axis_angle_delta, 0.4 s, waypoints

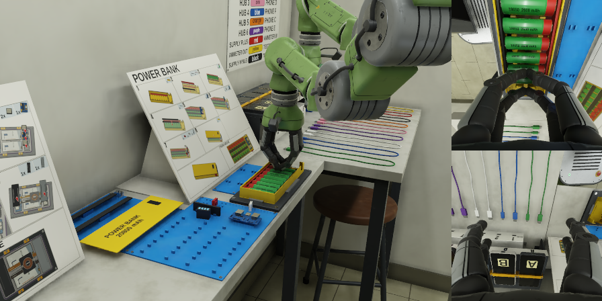R 325 -512 146, 0 0 -100, 0 100 0, 126, tips 18 -74 147, 18 74 147, -18 74 147, -18 -75 146. L 329 -236 40, 0 -9 -100, 100 -10 1, 0, tips 19 4 145, 18 -5 146, -18 -6 146, -18 4 145. Base. Camera 128 828 420, 29 -90 -31, -95 -31 3

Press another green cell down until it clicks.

right position: 0.3 -0.3 -0.3; rotation: 0.57 0.82 -0.10 0.2; thumb: 0.0 0.0 0.0; index: 0.0 0.0 0.0; middle: 0.0 0.0 0.0; ring: 0.0 0.0 0.0
left position: 0.1 0.6 0.5; rotation: 0.56 0.78 -0.28 0.6; thumb: 0.0 -2.1 -1.2; index: 0.0 3.2 -1.9; middle: 0.0 3.0 -1.9; ring: 0.0 -2.9 -1.9
base: 0.0 0.0 0.0
